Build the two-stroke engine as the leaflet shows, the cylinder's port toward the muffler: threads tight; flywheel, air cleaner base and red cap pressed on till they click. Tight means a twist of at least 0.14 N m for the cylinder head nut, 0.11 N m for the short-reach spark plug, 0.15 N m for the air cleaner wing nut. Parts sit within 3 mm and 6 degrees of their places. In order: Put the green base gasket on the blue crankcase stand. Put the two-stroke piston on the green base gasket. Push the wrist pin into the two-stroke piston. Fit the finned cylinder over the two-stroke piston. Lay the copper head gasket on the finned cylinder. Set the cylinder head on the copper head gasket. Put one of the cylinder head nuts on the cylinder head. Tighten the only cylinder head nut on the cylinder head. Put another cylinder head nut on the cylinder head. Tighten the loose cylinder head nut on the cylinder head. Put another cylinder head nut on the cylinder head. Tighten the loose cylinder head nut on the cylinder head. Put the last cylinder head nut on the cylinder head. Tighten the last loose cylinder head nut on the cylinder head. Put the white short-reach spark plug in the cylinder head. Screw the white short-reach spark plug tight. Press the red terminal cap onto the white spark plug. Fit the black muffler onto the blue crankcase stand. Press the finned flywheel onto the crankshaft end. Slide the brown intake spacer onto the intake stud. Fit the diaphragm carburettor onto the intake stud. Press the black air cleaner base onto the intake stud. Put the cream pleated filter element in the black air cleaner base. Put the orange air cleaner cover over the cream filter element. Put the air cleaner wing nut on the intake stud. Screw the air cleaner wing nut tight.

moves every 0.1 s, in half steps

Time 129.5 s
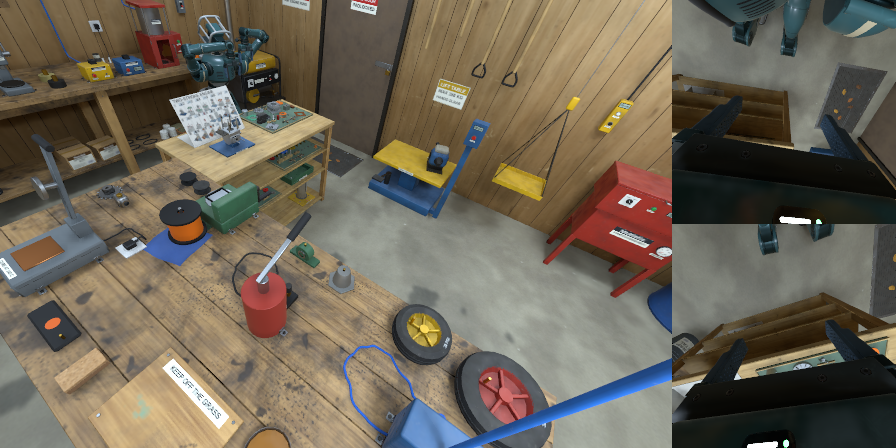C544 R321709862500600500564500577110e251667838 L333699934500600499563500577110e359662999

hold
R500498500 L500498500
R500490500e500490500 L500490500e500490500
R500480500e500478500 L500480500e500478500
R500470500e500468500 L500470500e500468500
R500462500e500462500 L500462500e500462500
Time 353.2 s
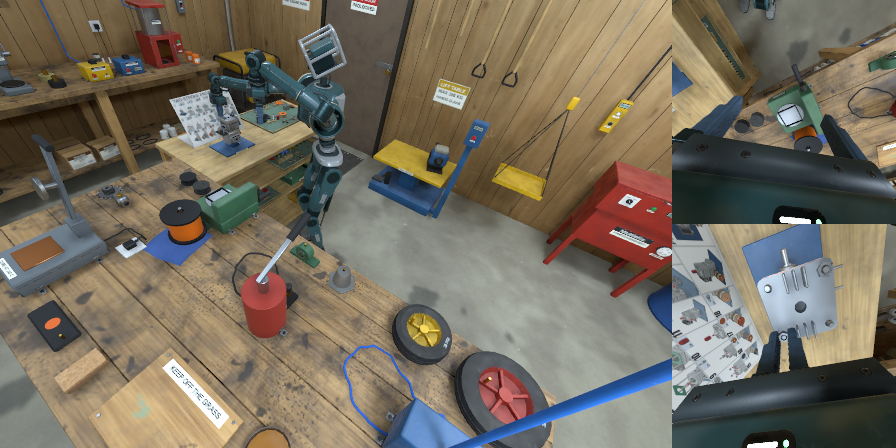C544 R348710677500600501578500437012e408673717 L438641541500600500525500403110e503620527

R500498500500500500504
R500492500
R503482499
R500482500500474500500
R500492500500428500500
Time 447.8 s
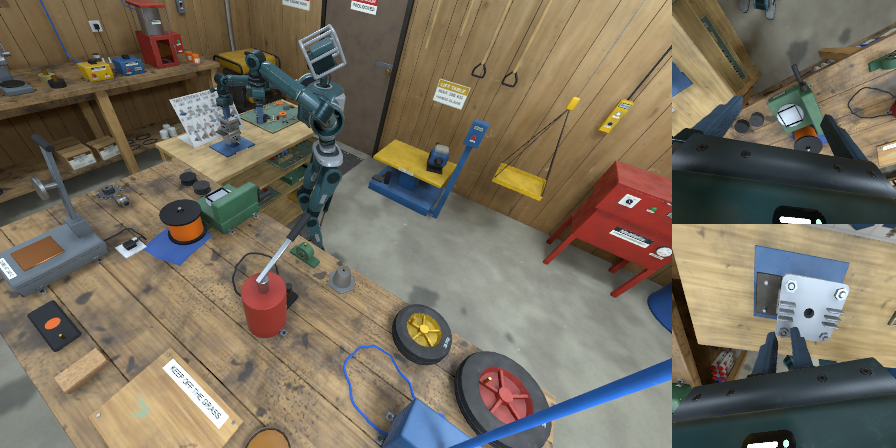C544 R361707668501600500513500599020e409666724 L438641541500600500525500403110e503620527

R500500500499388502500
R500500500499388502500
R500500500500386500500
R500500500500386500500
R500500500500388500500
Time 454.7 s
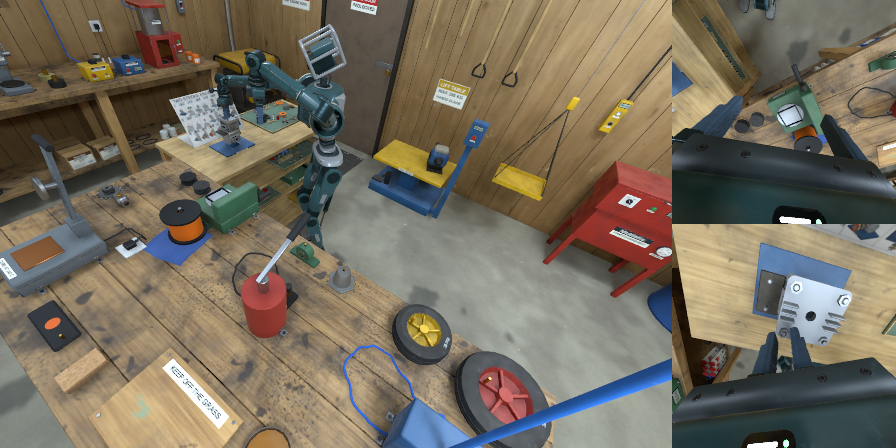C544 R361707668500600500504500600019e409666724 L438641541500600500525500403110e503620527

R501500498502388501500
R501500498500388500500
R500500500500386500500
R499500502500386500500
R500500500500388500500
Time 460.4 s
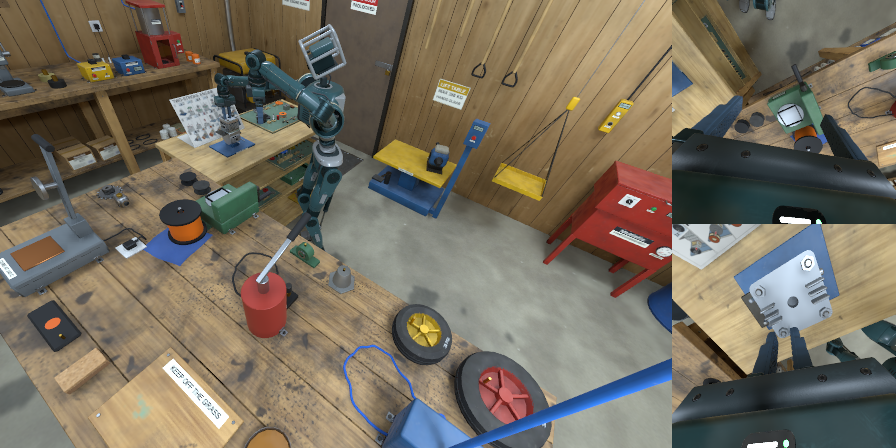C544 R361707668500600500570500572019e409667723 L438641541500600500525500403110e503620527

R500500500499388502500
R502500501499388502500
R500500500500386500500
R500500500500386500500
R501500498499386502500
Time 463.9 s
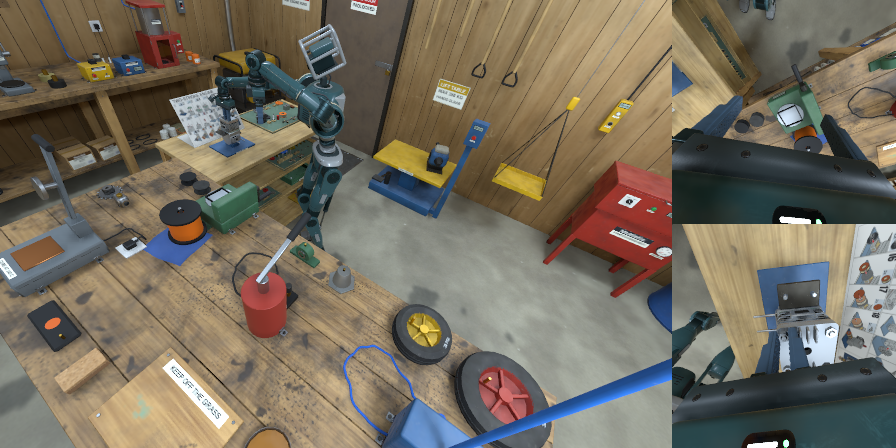C544 R361710668500600500417500556014e409666724 L438641541500600500525500403110e503620527

R500500500500614500500
R500500500501614498500
R500500500501612498500
R500500500500612500500
R500500500500614500500
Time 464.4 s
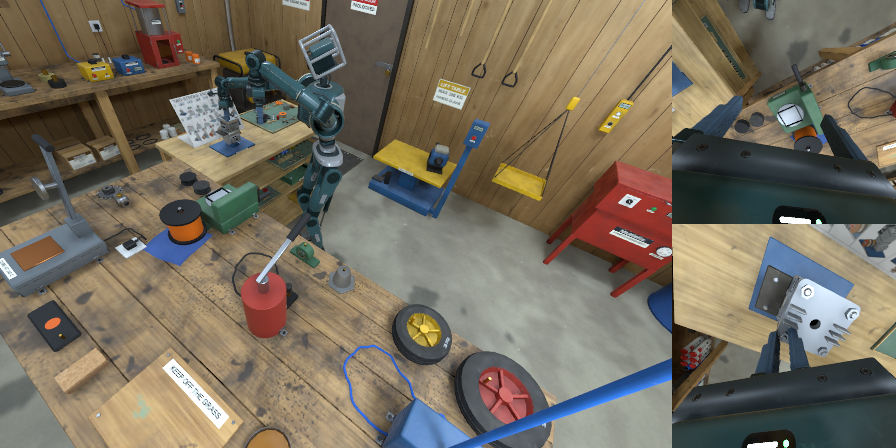C544 R361710668500600500507500600014e409668724 L438641541500600500525500403110e503620527

R500500500500614500500
R500500500500612500500
R500500500500612500500
R500500500498614499500
R500500500498614499500
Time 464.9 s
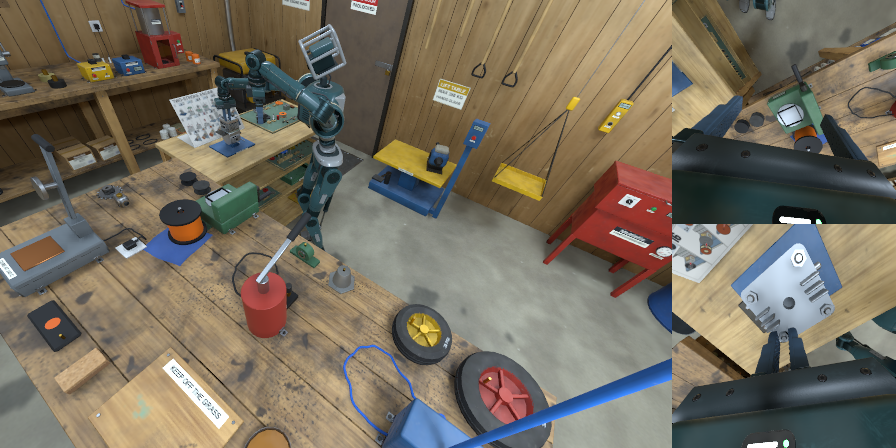C544 R361710668500600500590500543014e409670723 L438641541500600500525500403110e503620527

R500500500500606500500
R500500500500594500500
R500500500500576500500
R500500500500558500500
R500500500500542500500
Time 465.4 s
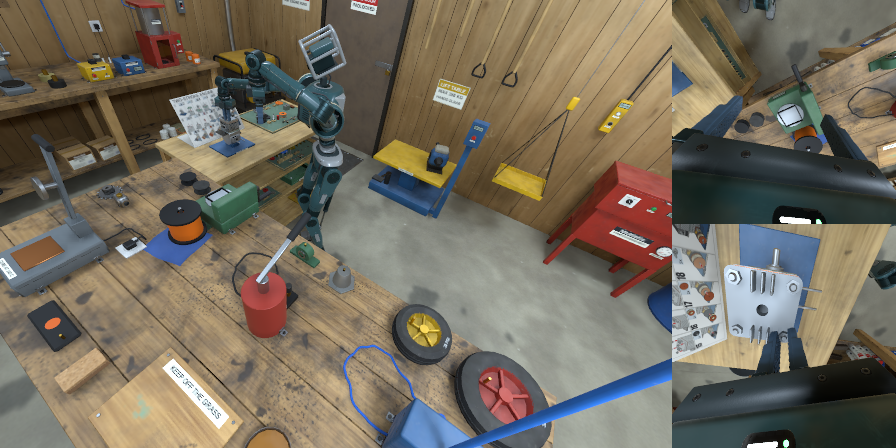C544 R361710668500600500596500473012e409671723 L438641541500600500525500403110e503620527

R500500500500530500500
R500500500500520500500
hold
hold
R500500500500502500510
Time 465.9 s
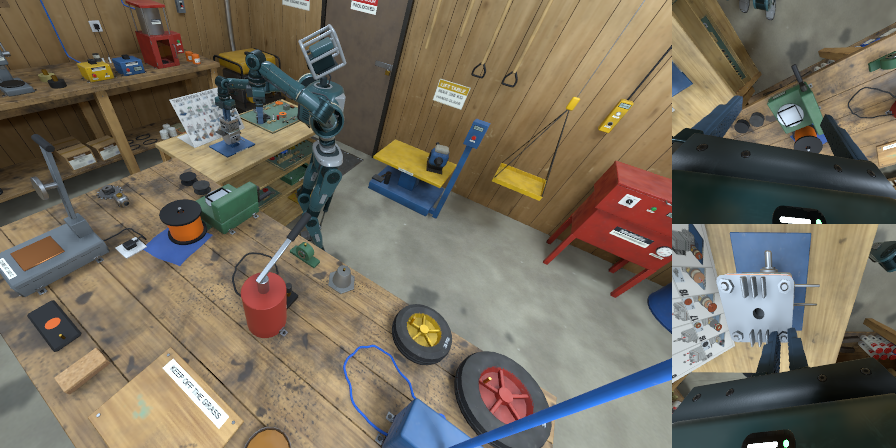C544 R361710668500600500593500462013e409671723 L438641541500600500525500403110e503620527

R500500500500502500506
hold
hold
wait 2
R497478501
R499456504500498500500
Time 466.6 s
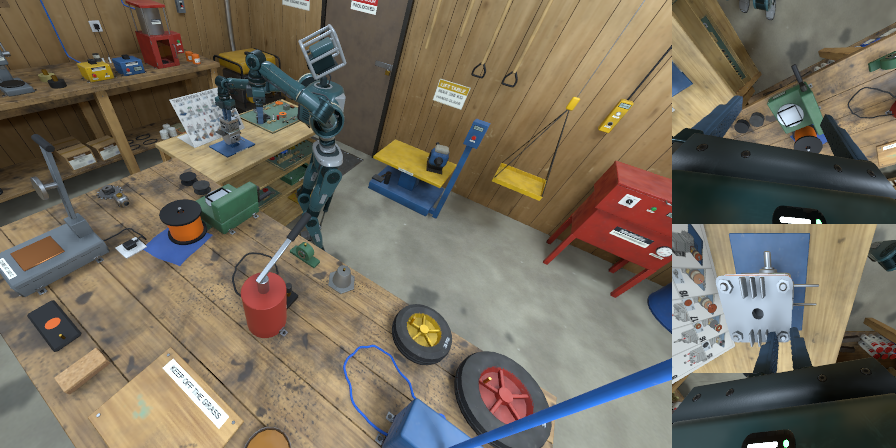C544 R361709668500600500592500462018e409671723 L438641541500600500525500403110e503620527

R501450517500496500500
R507460538500490500500e506472533
R514480569500482500500e518476564
R517494598500472500512
R521508614500464500500
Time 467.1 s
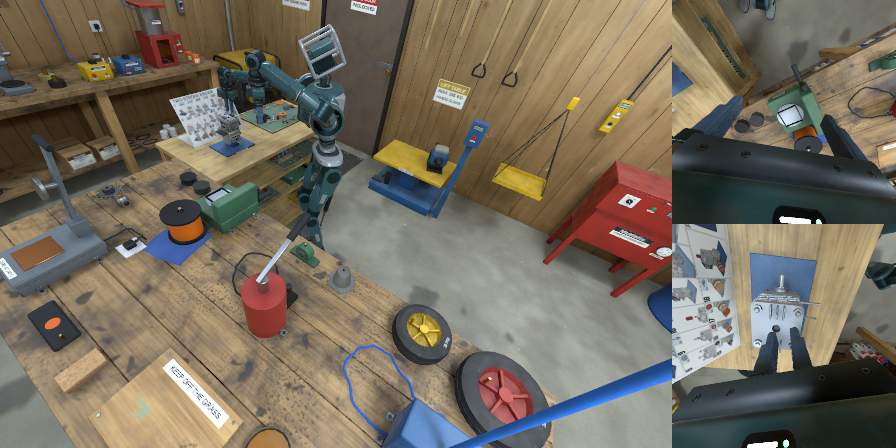C544 R363701682500600500597500474018e413665735 L438641541500600500525500403110e503620527

R524520617500458500500
R526526617500452500500
R527530615501448498500
R527534613501446498500
R530536612500442500500
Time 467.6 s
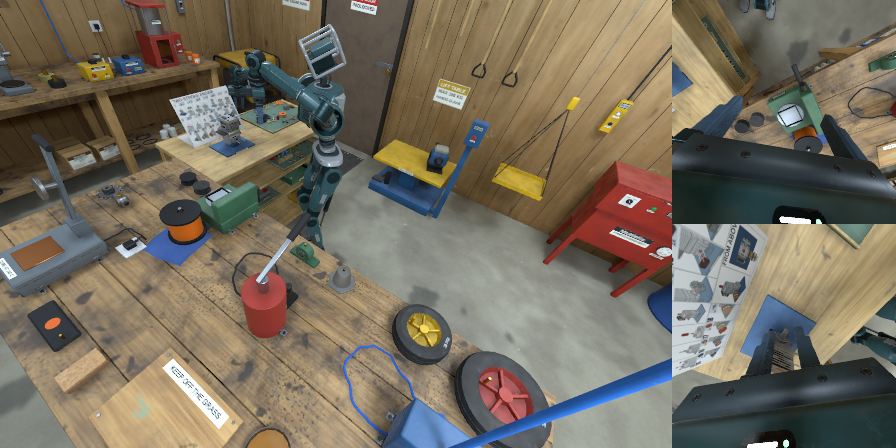C544 R370708713500600500598500519030e428667758 L438641541500600500525500403110e503620527

R534538611500438500500
R535540609500438500500
R537542610500438500500
R539544609500438500500
R544544606500438500500
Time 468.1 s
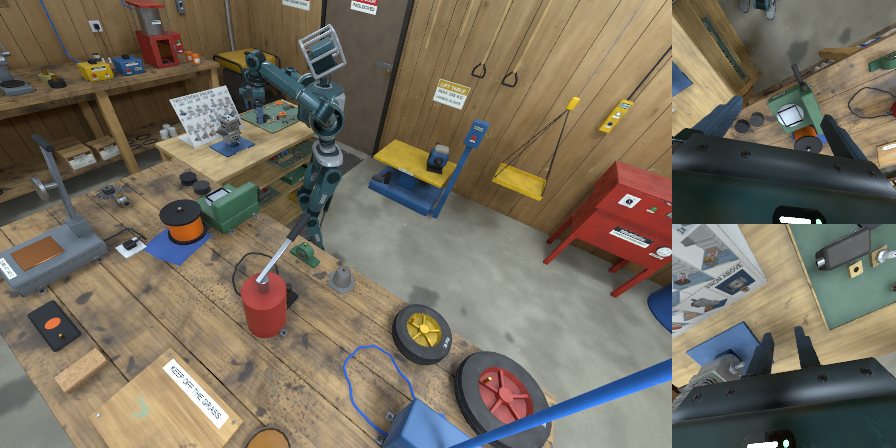C544 R380719743500600499572500569030e448665773 L438641541500600500525500403110e503620527

R547544603502440501500
R552544600501444503500
R557546600499448502500
R562546597500452500500
R564544591500456500500
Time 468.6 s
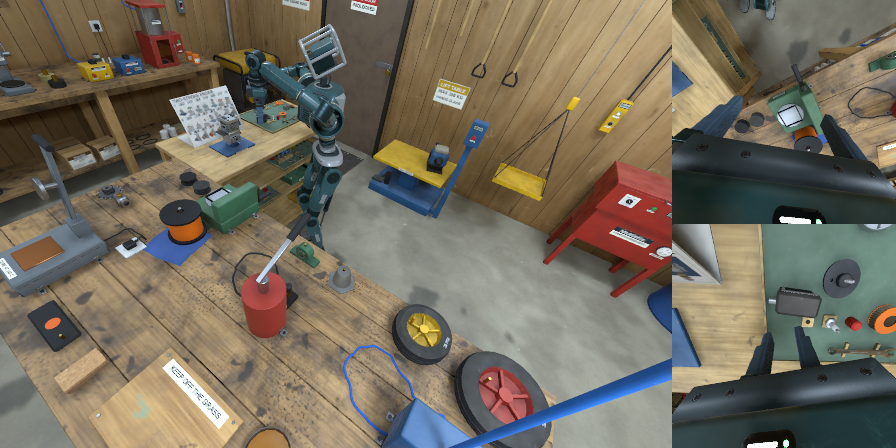C544 R394731770500600500530500595030e467657780 L438641541500600500525500403110e503620527

R565540579502464501500
R563534566502474501500e544480506
R552530548500482500500
R535524530500488500500
R519514514
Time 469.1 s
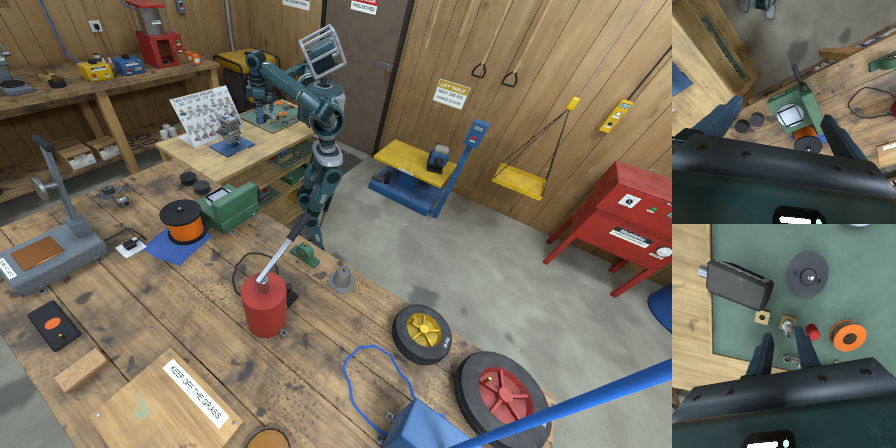C544 R409740786500600500507500600030e476652781 L438641541500600500525500403110e503620527

hold
hold
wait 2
R507508498
R513518498502502501500
R512528502
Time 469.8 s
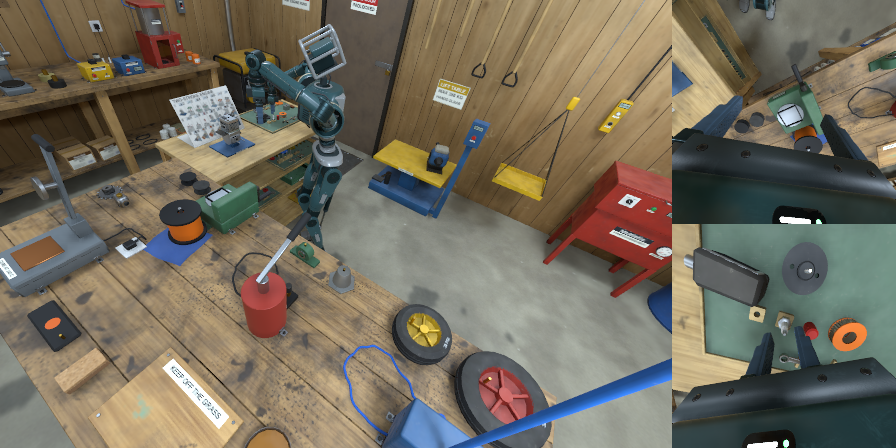C544 R411742786500600501507499600030e477651781 L438641541500600500525500403110e503620527

R504536501500502500493
R500542500
R498540499
R500528500
R500514500
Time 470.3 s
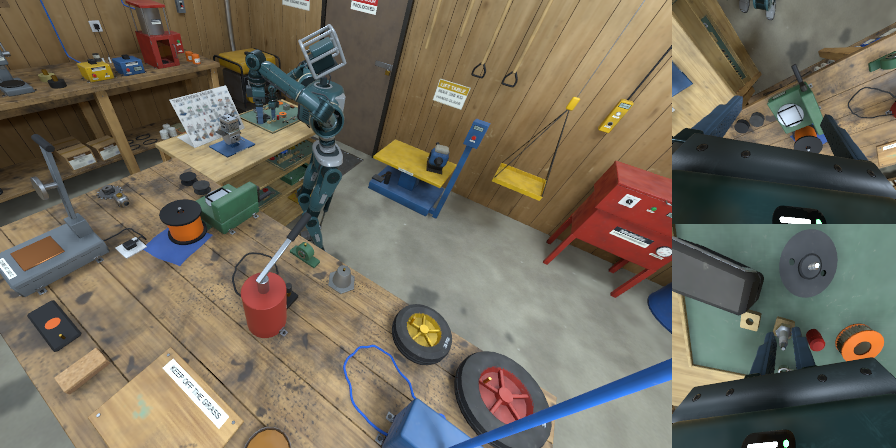C544 R412752786500600501508499600023e473654781 L438641541500600500525500403110e503620527

hold
R500502500
R500500500502500501477
R500500500
hold
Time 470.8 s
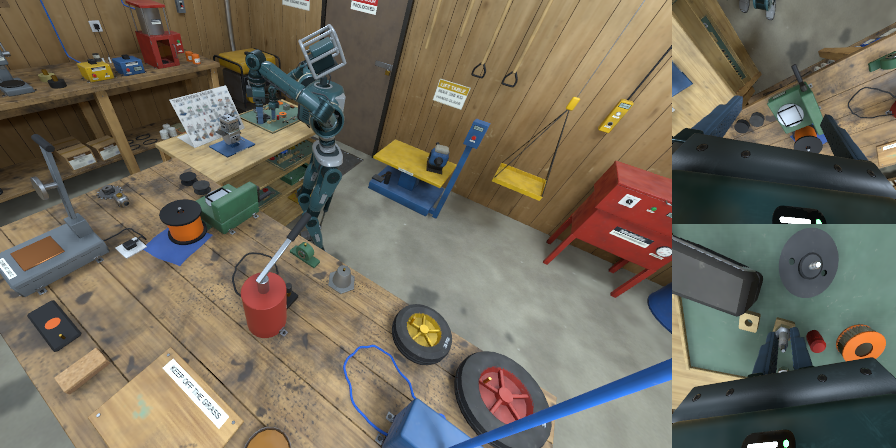C544 R412752786500600502508498600014e473654781 L438641541500600500525500403110e503620527

hold
hold
hold
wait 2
R500476500
R499452497500498500500
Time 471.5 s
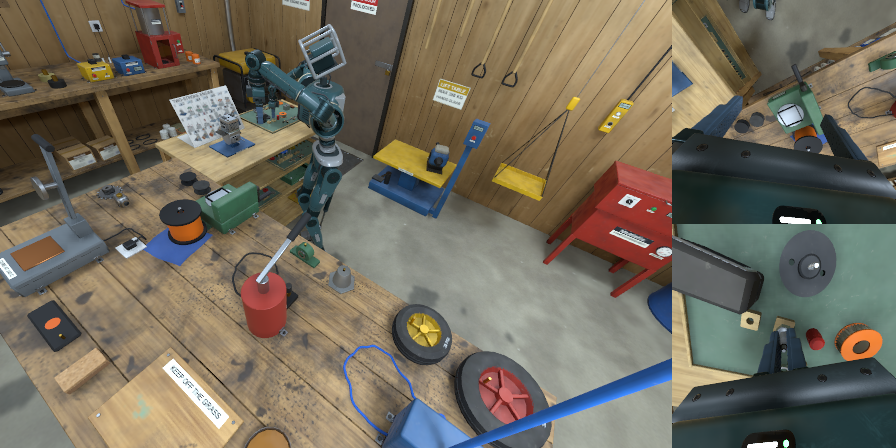C544 R411749786500600502508498600010e474653781 L438641541500600500525500403110e503620527

R493446487500492500500
R484450470498484499500
R469446446498468499500
R455438423501450498500
R450434411501434498500
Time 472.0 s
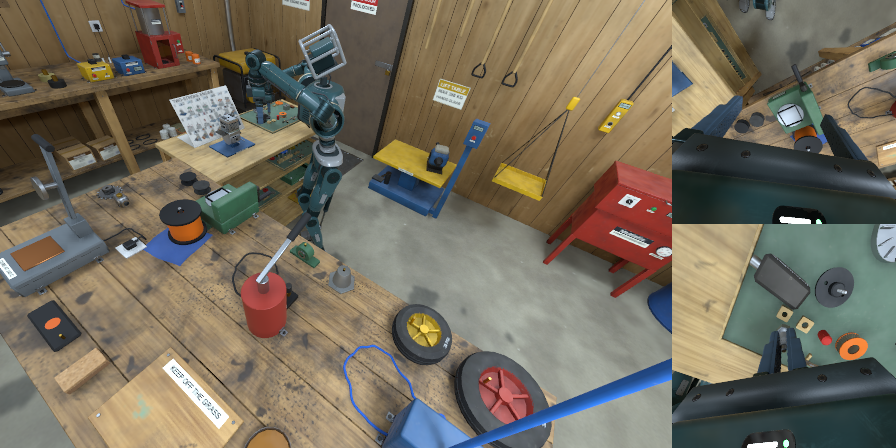C544 R404734773500600502478499597010e475652781 L438641541500600500525500403110e503620527

R449434409500426500500
R452438412498420499500
R456444415498418499500
R456448419500418500500
R459452422500418500500
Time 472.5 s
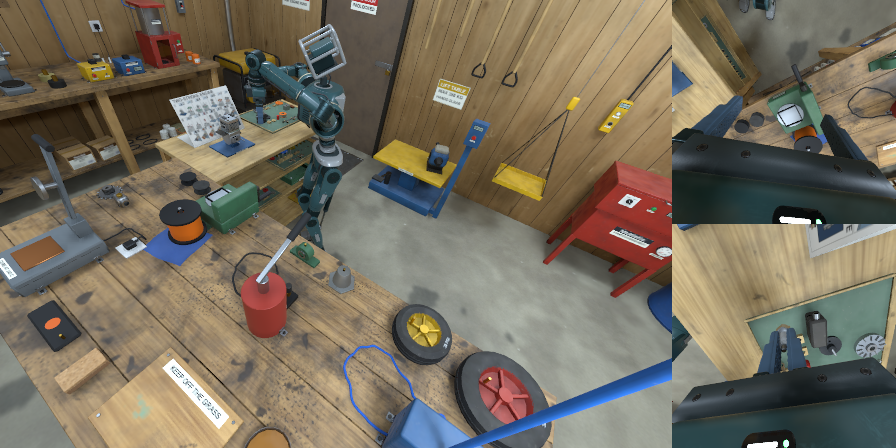C544 R391718750500600501417499556010e462659779 L438641541500600500525500403110e503620527

R461454423500418500500
R461456423500418500500
R461458423500418500500e429518467
R461460423500418500500e427510460
R459460422500418500500e430508457
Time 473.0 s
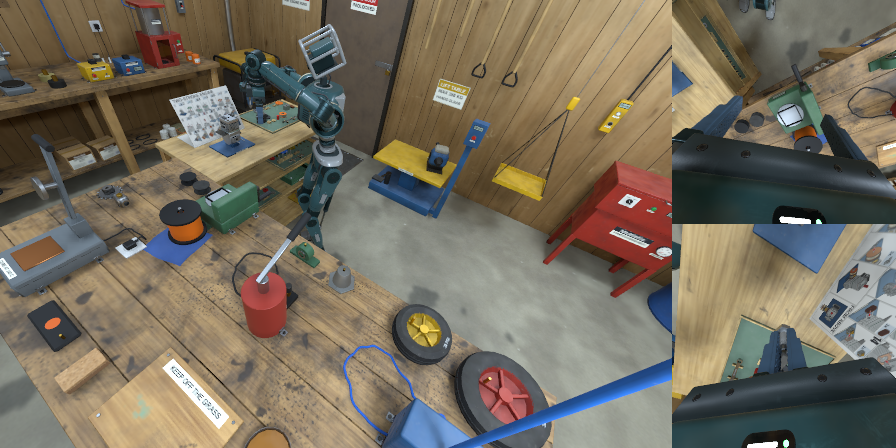C544 R381706729500600501401500483010e444665771 L438641541500600500525500403110e503620527

R460462420500418500500e430508451
R459464418500418500500e429502444
R458466413500418500500
R455466404500418500500e432486430
R453468397500418500500e432466422
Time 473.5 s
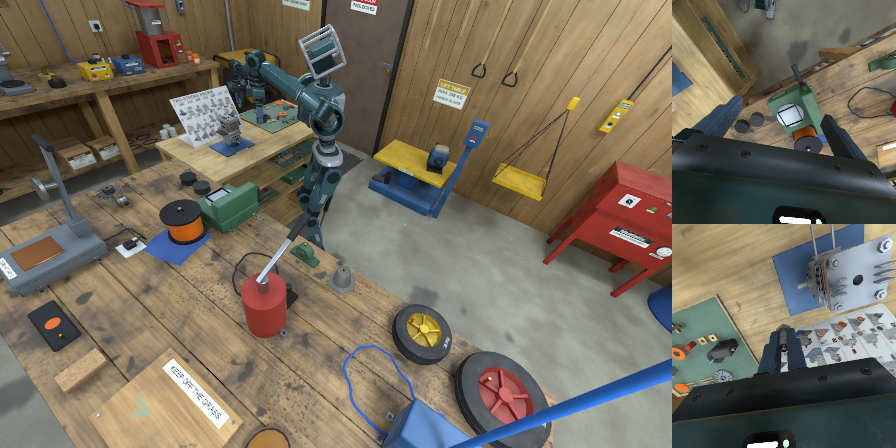C544 R369697705500600501441501419010e425664755 L438641541500600500525500403110e503620527

R450474394500424500500e437462415
R448482393499432502500e445472407
R455494404497446501500e454482412
R464506422499462502500e468494427
R478520451499478502500
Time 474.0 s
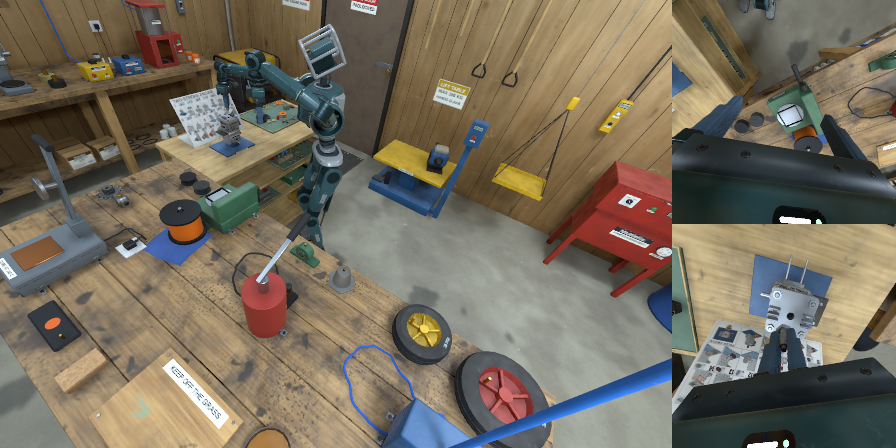C544 R358695680500600501488501401010e411658732 L438642541500600500525500403110e503620527

R488526477499490502500
R495518494
hold
R500502500
hold
R500500500
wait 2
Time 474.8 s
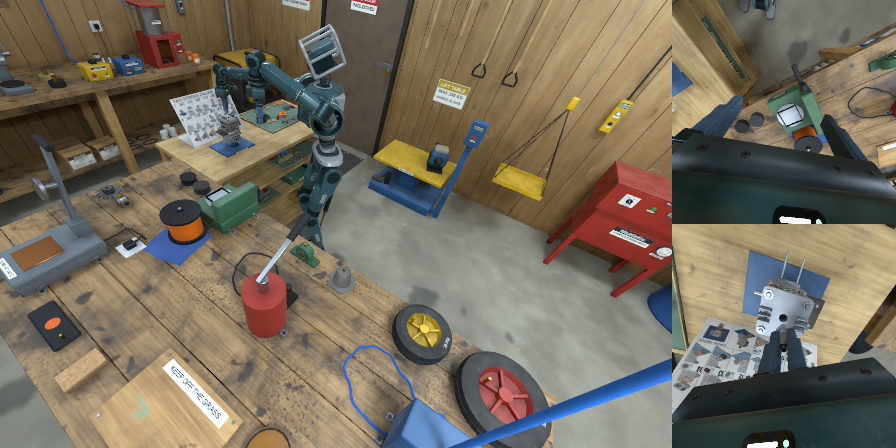C544 R357698679500600500490500400010e410659729 L438641541500600500525500403110e503620527

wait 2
R500502500
R503506499
R504510499
R506510500
R504510499
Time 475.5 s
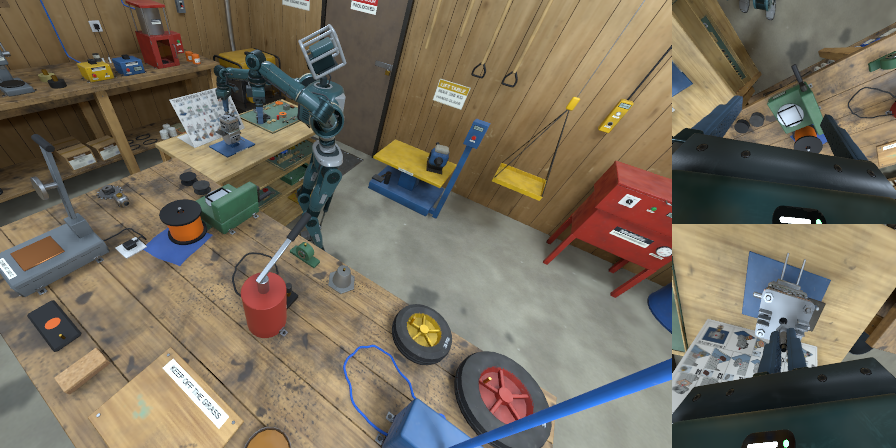C544 R358700678499600500490500401010e410660730 L438641541500600500525500403110e503620527

R504510499
R504512499
R504512501
R502510501
R500510500
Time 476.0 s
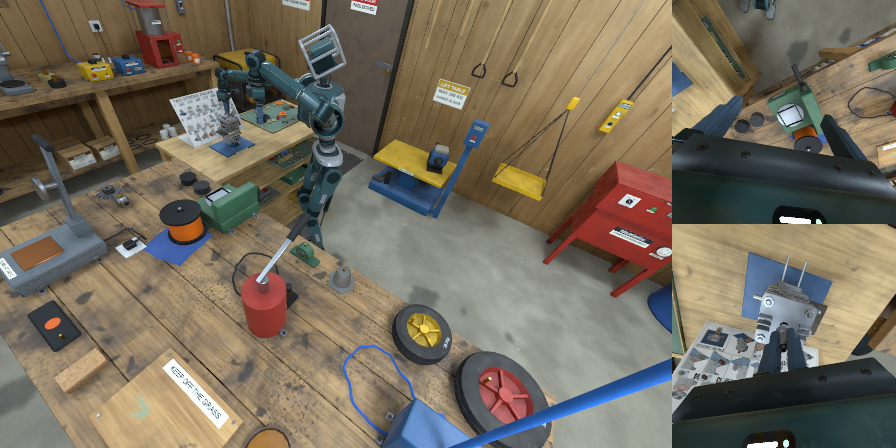C544 R359703678500600500490500400010e411662731 L438641541500600500525500403110e503620527

R500510500
R500510500
R500510500
R500510500
hold
